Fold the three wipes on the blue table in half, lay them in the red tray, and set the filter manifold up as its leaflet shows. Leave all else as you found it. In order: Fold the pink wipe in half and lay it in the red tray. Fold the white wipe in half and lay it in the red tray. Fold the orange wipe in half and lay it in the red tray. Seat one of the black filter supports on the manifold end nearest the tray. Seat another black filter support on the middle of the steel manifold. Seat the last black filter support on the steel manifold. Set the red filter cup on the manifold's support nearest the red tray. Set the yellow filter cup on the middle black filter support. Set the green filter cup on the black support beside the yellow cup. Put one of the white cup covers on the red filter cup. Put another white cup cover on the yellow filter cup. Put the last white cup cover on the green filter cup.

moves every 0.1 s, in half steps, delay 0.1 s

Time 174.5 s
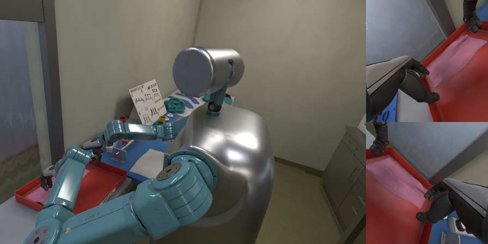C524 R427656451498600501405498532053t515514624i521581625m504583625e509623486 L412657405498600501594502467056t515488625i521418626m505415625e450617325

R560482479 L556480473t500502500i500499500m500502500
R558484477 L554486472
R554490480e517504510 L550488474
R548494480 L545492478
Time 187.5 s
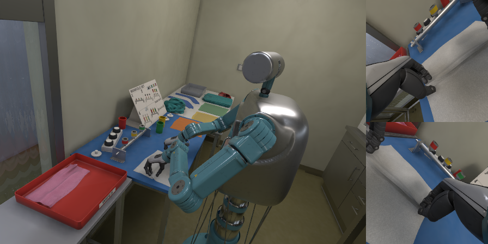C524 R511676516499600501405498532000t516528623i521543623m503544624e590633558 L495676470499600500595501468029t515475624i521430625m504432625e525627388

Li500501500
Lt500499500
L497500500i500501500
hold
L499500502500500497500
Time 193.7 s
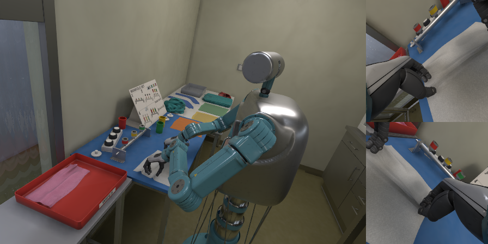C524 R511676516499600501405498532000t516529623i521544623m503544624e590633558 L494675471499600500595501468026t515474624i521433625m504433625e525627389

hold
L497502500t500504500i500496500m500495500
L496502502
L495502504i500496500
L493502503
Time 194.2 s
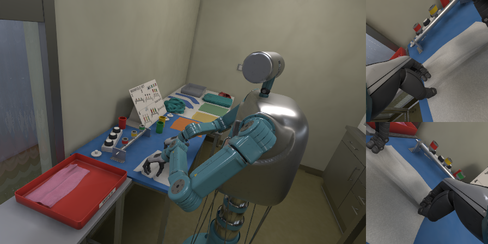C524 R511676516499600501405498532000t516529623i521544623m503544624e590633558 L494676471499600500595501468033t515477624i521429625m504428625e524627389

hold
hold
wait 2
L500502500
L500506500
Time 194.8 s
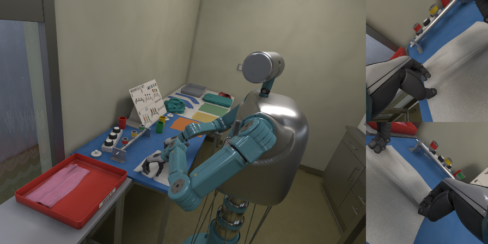C524 R511676516499600501405498532000t516529623i521544623m503544624e590633558 L493676471499600500595501468034t515478624i521428625m504428625e524627389

L500508500
L500506500
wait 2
Lt500494500i500505500m500505500
hold
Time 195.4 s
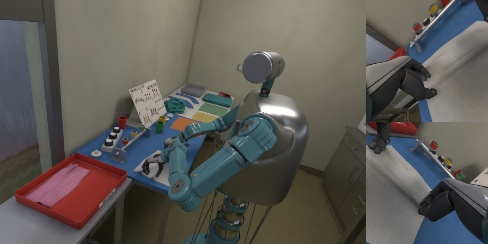C524 R511676516499600501405498532000t516529623i521544623m503544624e590633558 L493676471499600500595501468034t515478624i521429625m504429625e525627389

Li500505500
L500506500t500494500i500505500m500505500
Lt501499500i500505500m500505500
Li500505500m500505500
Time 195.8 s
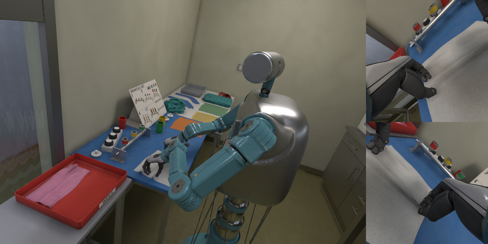C524 R511676516498600501405498532000t516529623i521544623m503544624e590633558 L493676471499600500595501468026t514476625i521436626m504434626e525627389

Li500505500m500506500
Li500506500m500506500
Li500506500m500506500
Li500506499m500501499
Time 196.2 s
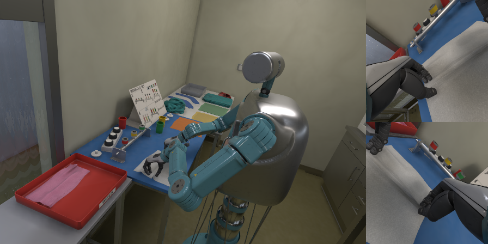C524 R511676516499600501405498532000t516529623i521544623m503544624e590633558 L493676471499600501595501468021t515476625i521442626m504438626e525627389

Li500507500
hold
hold
Lt501485497i499510496m500505499
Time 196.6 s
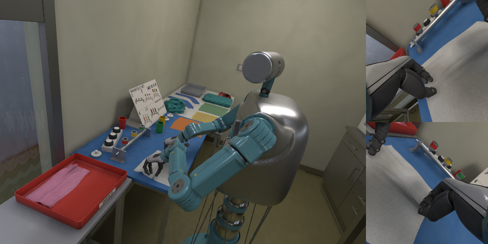C524 R511676516499600501405498532000t516529623i521544623m503544624e590633558 L493676471499600501595502468019t515475625i521445627m504438625e525627389

Lt502473492i498517492m500509497
Lt503466486i498522488m500512495
Lt503472488m500509496
Li500518491
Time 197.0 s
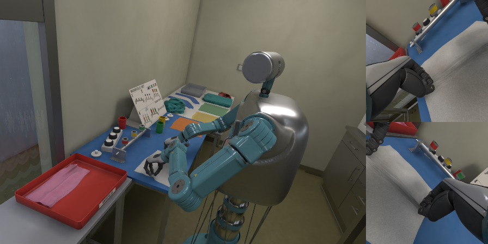C524 R511676516498600501405498532000t516529623i521544623m503544624e590633558 L494677471499600501595501468001t515465623i520451624m504448622e525627389

Lt503473488i499519491m500503499
Lt503472488i498520491m500504500
Lm500504499
Lt503472487i498522489m501505498
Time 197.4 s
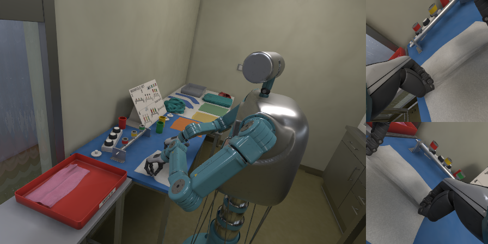C524 R511676516499600501405498532000t516529623i521544623m503544624e590633558 L493676471499600501595501468000t516463623i521450625m504449622e525627389

Lt503472487i497523488m501506497
hold
Lm500506498
hold
hold
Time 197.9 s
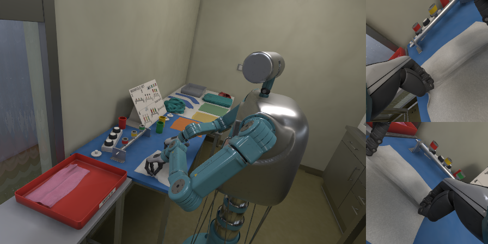C524 R511676516498600501405498532000t516529623i521544623m503544624e590633558 L494676471499600501595501468000t515462623i521451625m505451623e525627389

Lt503471487
hold
Li497524488m500506497
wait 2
Lt504470486m501506497
hold
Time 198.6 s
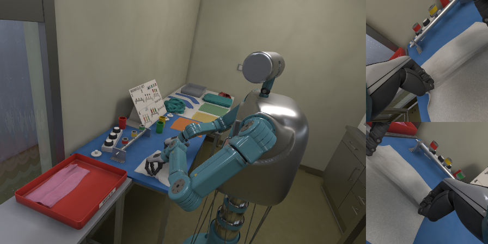C524 R511676516498600501405498532000t516529623i521544623m503544624e590633558 L493676471499600501595501468000t515463623i521452625m504452623e525627390

Lm501506497
L498506496
R497496500e495494507 L498500496
R494488501 L498494496499500502500
R494480501500500503500 L500486497t504470486
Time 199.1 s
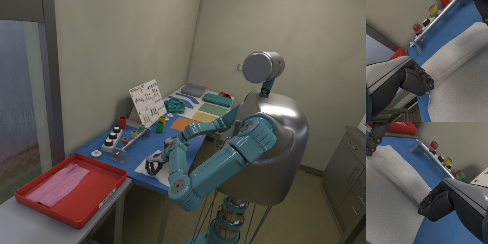C524 R511676516499600501405498532000t516529623i521544623m503544624e589632558 L493676471500600501595501468000t515460623i521453624m505452623e524627389

R496474502 L502478497500500503500
R496470502 L504470498m500506497e489488495
R494468501502500501500 L503468500500502503500i497519489m500506497
R496466499 L503466500500502503500
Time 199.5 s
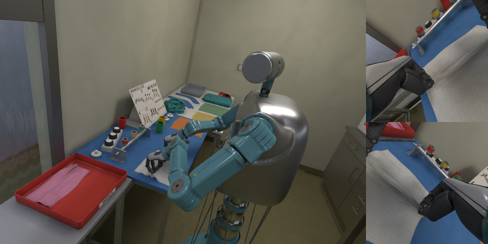C524 R510670517497600501405497532000t516529623i521544623m503544624e588631559 L494671471498600501595502468000t513457622i521455624m505452623e523625388

R497464500500500503500 L504464498500500503500
R499462502 L504462498500500503500i498516491
R500462500500500503500 L506462499502500504500
R501460498502500504500 L506460499502500504500t505479490i498515492m500505497
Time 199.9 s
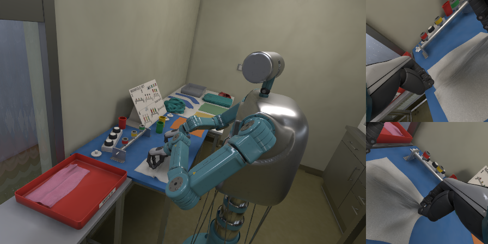C524 R510663517496600502405495532000t516529623i521544623m503544624e586629560 L494663470495600501595505468000t513456622i521453624m505452623e521624388

R504460498504500505500 L504458498501500506500t503487494i500510495m499502499
R506458499503500507500 L505458496503500507500t502495498i501505498m499499501
R507460497501500506500 L507460497503500507500t501503500i500499500m499497502
R508464499501500506500e493490507 L510464497501500506500t500506501i498496501m500496502
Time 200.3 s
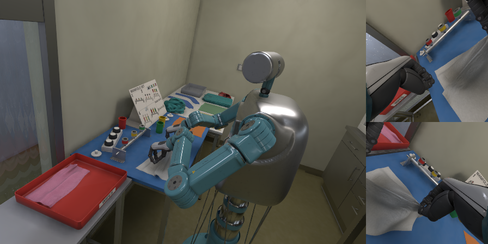C524 R510654517491600503406491532000t516529623i521544623m503544624e585628560 L495654470491600503594510468000t514456621i524453624m503451624e520623388

R511468495503500507500e493492507 L511468498501500506500
R515474496 L512472497501500506500
R519476494502500504500 L516476494502500504500t501497499i499503499m500502499e495494497
R520480492501500506500 L520482492502500504500t502484494i498511495m501506497e498494496
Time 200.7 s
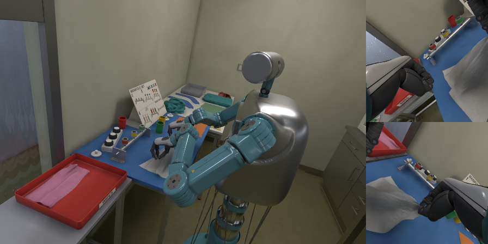C524 R513648516488599504406487532000t516529623i521544623m503544624e584627561 L498648469487599504594514468000t514461622i522450625m503448625e519622388

R523486492501500506500 L523486492501500506500t500503501i500498501m500501500
R520490492502500504500 L523490492t500504502
R517492493 L519492494500500503500m500499501
R511496495 L511496495t501501501
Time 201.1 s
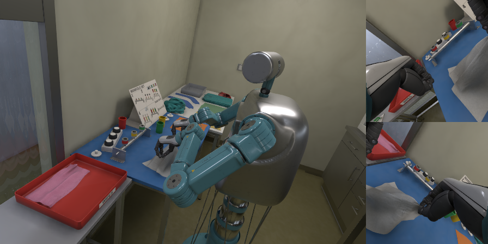C524 R517644514484599506407483531000t516529623i521544624m503544624e585628561 L502645468484599505593517468000t513461623i522449626m504449625e520622388

Lt501499501
Li499501500
Lt501498501
Lt501497500
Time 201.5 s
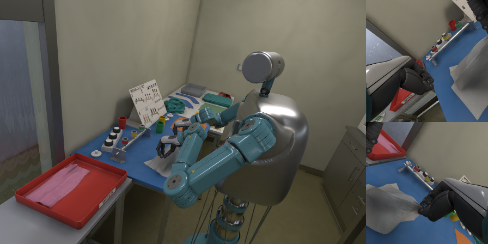C524 R518644514484599506407483531000t516529623i521544624m503544624e585628561 L503644467484598505593517468000t514461624i522448626m504449625e520622387

Lt501496500i499502499m500501500
Lt502487496i499510496m501505498
R499502504 L500502503t502491496i499507497m500502498
R499508509 L499506504t501505499i500493500m500489500
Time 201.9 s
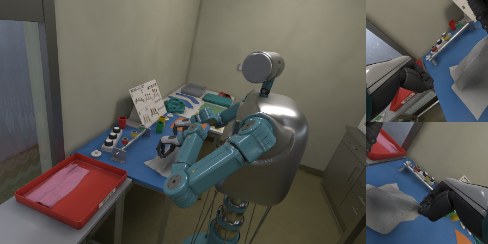C524 R518644514484599506407483531000t516529623i521544624m503544624e586628561 L503644467484598505593517468000t515458624i521450626m504451625e520622388

R498516513 L497510508500500497500t501521501i500476502m500478502
R497520518500500497500 L496512509t500526501i500476501m500475501
R498524520 L497514510500500497500t500521501i500480499m500481500
R497526522498500496500 L497518510500500497500
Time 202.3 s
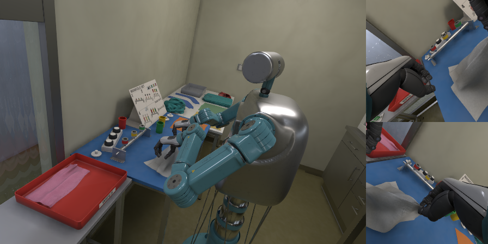C524 R517647517485599505406484531000t516529623i521544624m503544624e589627564 L502646469485599505593516468034t515478625i521429627m504429626e520623389

R498530523 L495518514498500496500
R497532525498500496500 L494518515498500496500i500498500
R496534527 L494518515499500494500
R494536525498500496500 L496518517499500494500
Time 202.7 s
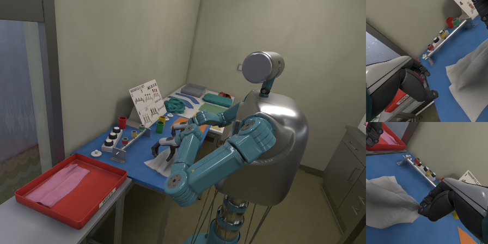C524 R517654522488599504406487532000t516529623i521544624m503544624e593627567 L502650472488599504594513468047t515484625i521422625m504422625e521624391

R495538524499500494500 L493518517499500494500
R494538523497500493500 L492518519497500493500
R494540523497500493500e507494510 L492516519497500493500
R494538523499500494500 L494516518499500494500
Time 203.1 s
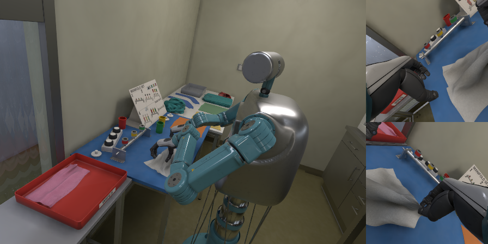C524 R516662527492600503406492532000t516529623i521544624m503544624e596626569 L500654475493600502594508468047t515484625i521422625m504422625e520625395

R495536521499500494500 L494516518499500494500
R497534518498500496500 L496516517
R497532518498500496500 L497514515500500497500
R498530516498500496500 L498512513498500496500
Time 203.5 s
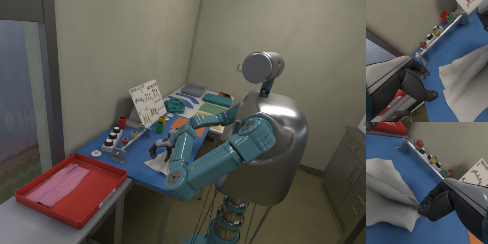C524 R515670531496600501405496532000t516529623i521544623m503544624e598626569 L499658479496600501595504468047t515484625i521422625m504422625e521626398

R498524513 L498510513
R499520512500500497500 L497508510e496496509
R499514509 L500506507501500498500
hold
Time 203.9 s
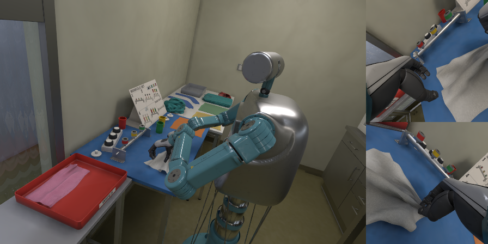C524 R515675534498600501405498532000t516529623i521544623m503544624e598626570 L499660481498600501595502468047t515484625i521422625m504422625e520625400

hold
L500500500
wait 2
L501506506t500502500i500498500m500498500
L503514512
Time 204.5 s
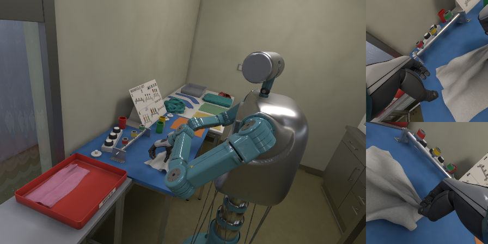C524 R515675534498600501405498532000t516529623i521544623m503544624e598626570 L499660482498600501595502468047t515484625i521422625m504422625e520625401

L507522517t500502500i500498500
L506526519
L506530519
L503532517498500499500
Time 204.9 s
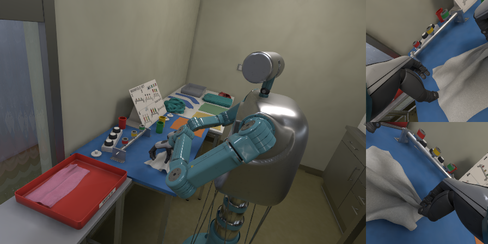C524 R515675534498600501405498532000t516529623i521544623m503544624e598626570 L500664485498600501595502468051t515486625i521420625m504420625e522627404

L502534511
L503534510
L502534504
L500530503
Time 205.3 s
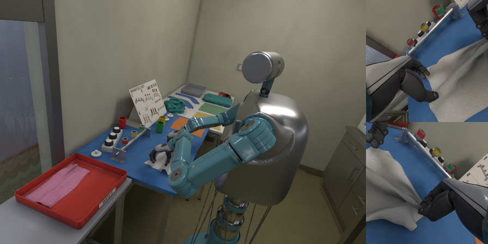C524 R515675534498600501405498532000t516529623i521544623m503544624e598626570 L501672488499600500595501468051t515486625i521420625m504420625e524629406

L500526500
L500522500
L500514500
hold
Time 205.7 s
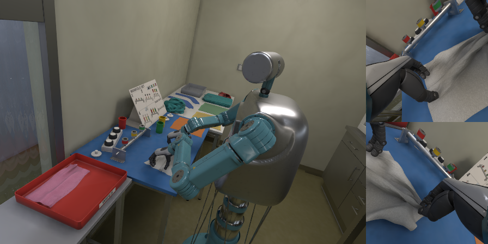C524 R515675534498600501405498532000t516529623i521544623m503544624e598626570 L501676488499600500595501468051t515487624i521420625m504420625e526630406

hold
Lt500497500i500503500m500503500
Lt500494500i500505500m500505500
hold
Li500505500m500505500
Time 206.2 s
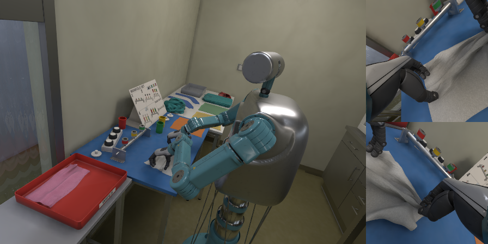C524 R515675534498600501405498532000t516529623i521544623m503544624e598626570 L501676488499600500595501468047t514486625i521424625m504423625e526630406

Lt501500500i500505500m500505500
Li500505500m500505500
Li500505500m500505500
Li500505500m500505500
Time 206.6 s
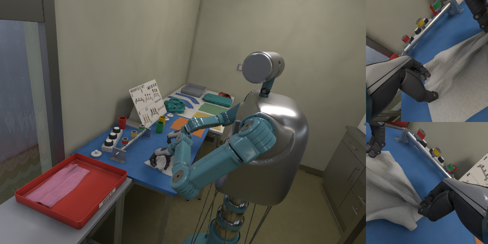C524 R515675534498600501405498532000t516529623i521544623m503544624e598626570 L501676488499600500595501468044t514487625i521429626m504427625e526630406

Li500505500m500505500
Li500506500m500506500
Li500506500m500506500
Li500507500m500506500
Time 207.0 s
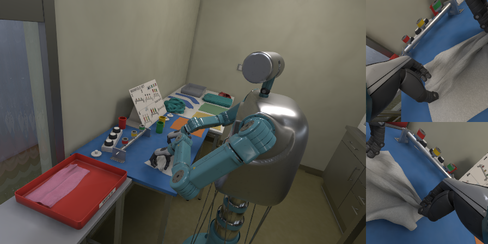C524 R515675534498600501405498532000t516529623i521544623m503544624e598626570 L500676488499600501595501468040t515487625i521433626m504431626e526630406

Li500507500m500506500
Li500508499m500507499
Li500505499m500507499
Li500503499m500506500
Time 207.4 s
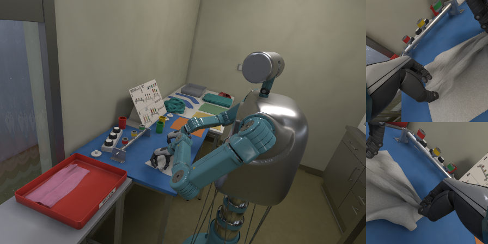C524 R515675534498600501405498532000t516529623i521544623m503544624e598626570 L500676488498600501595502468034t515486625i522437627m504438625e526630406

Lm500505500
Lm500505500
Lm500506500
Lm500506500
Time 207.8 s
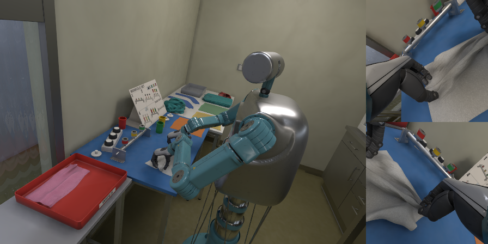C524 R515675534498600501405498532000t516529623i521544623m503544624e598626570 L500676488498600501595502468031t515486625i522437626m504444626e526630406

Lm500506500
Lt500490499i499506498m501503498
Lt501477496i499514495m501506496
Lt503466491i499521492m501509494
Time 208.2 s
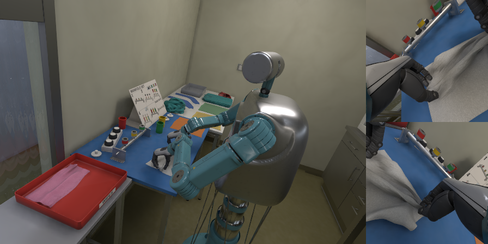C524 R515675534498600501405498532000t516529623i521544623m503544624e598626570 L500676488499600501595502468024t515484624i521440625m504448625e526631406

Lt503465490i499520492m501509496
Li498514494m500508497
Lt503477491m500508497
Lt503475490i495512495m501511496
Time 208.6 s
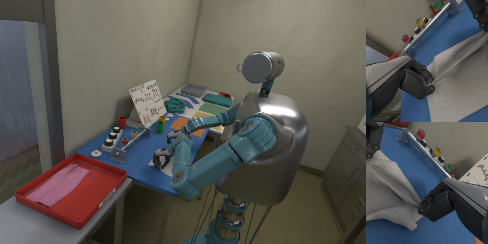C524 R515675534498600501405498532000t516529623i521544623m503544624e598626570 L501677488499600500595501468000t515468622i525453622m504453623e526631406

Lt503474490i495514494
Lt504473490i496517493
Lt504471489i499519492
Lt505470488i499520491
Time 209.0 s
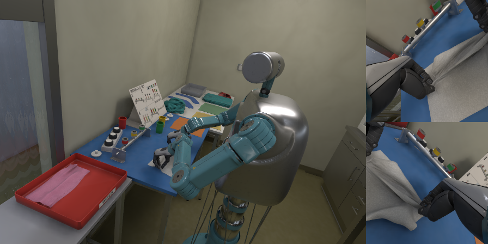C524 R515675534498600501405498532000t516529623i521544623m503544624e598626570 L501676488499600501595501468000t514469623i520453624m503455624e526630406

Lt504469487
Lt504468487i498519489
Li498519490
hold
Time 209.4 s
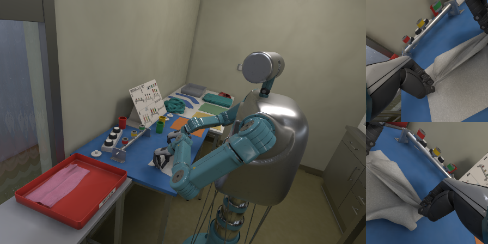C524 R515675534498600501405498532000t516529623i521544623m503544624e598626570 L501676488499600501595501468000t514469624i521454624m503455624e526630406

hold
Lt505467486i497520489
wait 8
R500496500 L502500497
R500490500 L502494497e492494497
R500482500 L501486498
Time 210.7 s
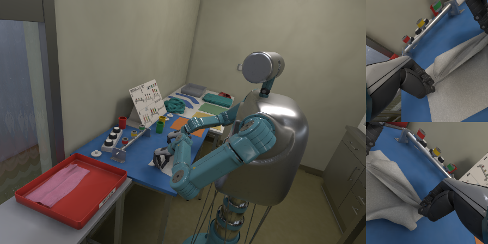C524 R515674534498600501405498532000t516529623i521544623m503544624e598626570 L501676488499600501595501468000t514470624i521455624m503455624e525630406

R503480500 L500478497500500503500
R503478500 L501476498
R500476500500500503500 L500474500
R500478500 L500474500
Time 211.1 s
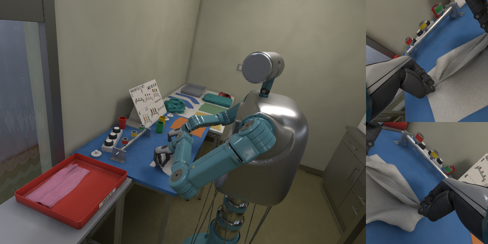C524 R515669534497600501405497532000t516529623i521544623m503544624e598625571 L501671488498600501595502468000t514469624i521455624m503455624e524629406

R503480500 L500474500500500503500
R503482500 L498480499
R500486500 L500484500
R500492500 L500492500
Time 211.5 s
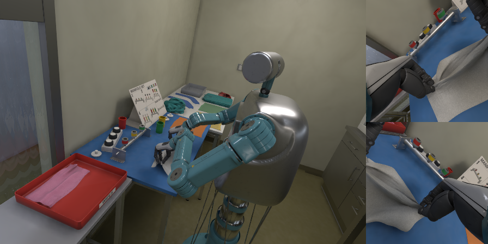C524 R515666534497600501405497532000t516529623i521544623m503544624e598624571 L501667488496600501595504468000t514469624i521455624m503455624e523628406

hold
R500500500
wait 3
R500490500502500501500 L501490498
R500480497500500503500 L500480497500500503500
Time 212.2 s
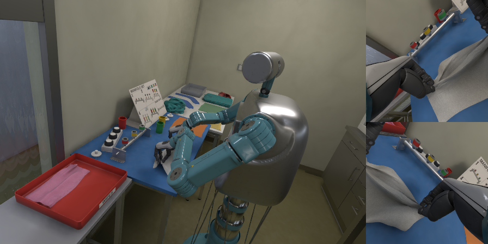C524 R515665534497600501405497532000t516529623i521544623m503544624e598624572 L501666488497600501595504468000t514469624i521455624m503455624e523628406

R501472496502500504500 L499472494502500504500
R500468493502500504500e491490506 L499468492502500504500
R501466491502500504500 L500464490502500504500
R501464488501500506500 L498462489501500506500
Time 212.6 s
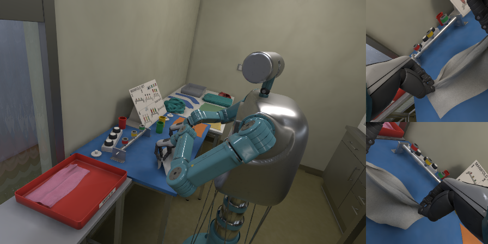C524 R515659533494600502405494532000t516529623i521544623m503544624e596622572 L501660486494600502595506468000t514469624i521455624m503455624e522627405

R500464486501500506500 L500464486501500506500e488488489
R503466482501500506500 L500466483501500506500e488486486
R503470478502500504500 L501470478501500506500
R505474476502500504500 L501472474501500506500
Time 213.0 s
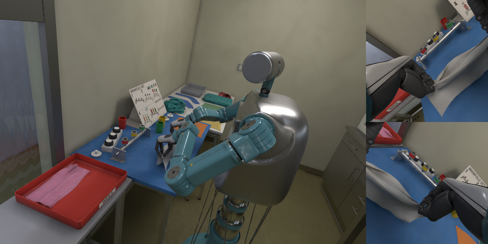C524 R516651529490599503406489532000t516529623i521544624m503544624e594622571 L500651483489599504594511468000t514469624i521455624m503455624e519624402

R504476471502500504500 L502474470
R504476466502500504500 L504476466502500504500
R507478463502500504500 L507480463502500504500
R507482463502500504500 L508482461502500504500
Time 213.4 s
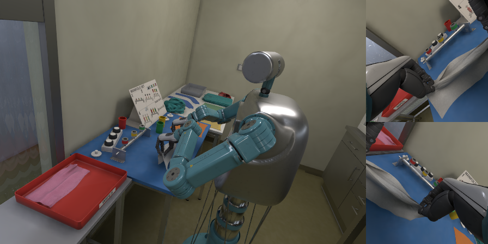C524 R516647523487599505406486532000t516529623i521544624m503544624e589624567 L501647477487599505594514468000t514469624i521455624m503455624e519623396

R507486463502500504500 L507486463500500503500
R507490466500500503500 L506490465500500503500
R506492470500500503500t502531488 L505492469
R505496476500500503500 L505494476499500502500
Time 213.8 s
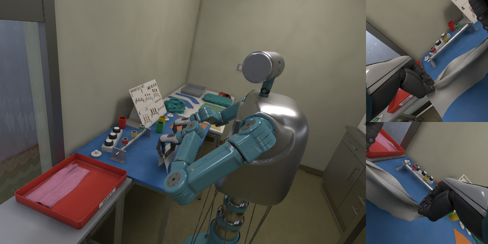C524 R518644516485599505407484532000t516529623i521544624m503544624e585627563 L502644469484599506593517468000t515469624i521455624m503455624e520622389

R502498487 L502498487499500502500
R501500496
L500500500
R500500500
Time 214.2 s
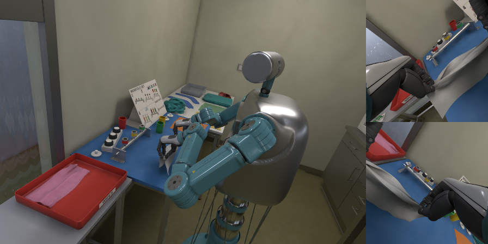C524 R518643513483598506407483532000t516530624i521545624m503544624e585627561 L503644467484599506593517468000t515469624i521455624m503455624e520622387

hold
hold
hold
hold
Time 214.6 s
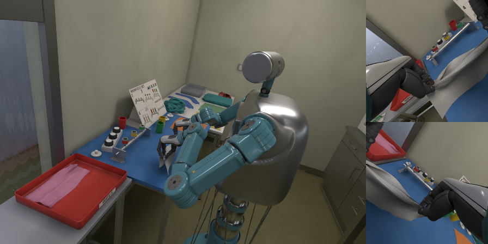C524 R518643513484598506407483532000t516530624i521545624m503544624e585627561 L503644467484599505593517468000t515469624i521455624m503455624e520622387

hold
hold
B500505500
B501516500
